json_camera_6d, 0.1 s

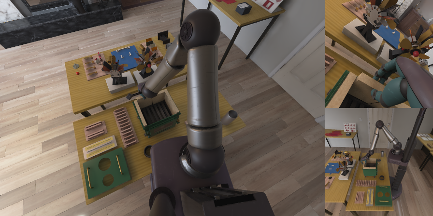R -121 -77 873, -2 46 89, -39 -82 42, 14, tips 15 32 124, 24 60 126, 6 61 125, -10 43 56, -22 42 50. Base. Camera 981, 0 -47 -88
{"arm": {"position": [-0.121, -0.077, 0.873], "rotation": [-0.919, 0.340, -0.200, -0.393, -0.820, 0.417], "gripper": 0.014, "thumb": [0.015, 0.032, 0.124], "index": [0.024, 0.060, 0.126], "middle": [0.006, 0.061, 0.125], "ring": [-0.010, 0.043, 0.056], "little": [-0.022, 0.042, 0.050]}, "base": [0.000, 0.000, 0.000]}

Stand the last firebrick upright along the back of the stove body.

{"arm": {"position": [-0.121, -0.069, 0.887], "rotation": [-0.919, 0.339, -0.200, -0.393, -0.820, 0.415], "gripper": 0.000, "thumb": [0.017, 0.052, 0.117], "index": [0.022, 0.049, 0.122], "middle": [0.005, 0.053, 0.121], "ring": [-0.011, 0.044, 0.055], "little": [-0.021, 0.041, 0.051]}, "base": [0.000, 0.000, 0.000]}
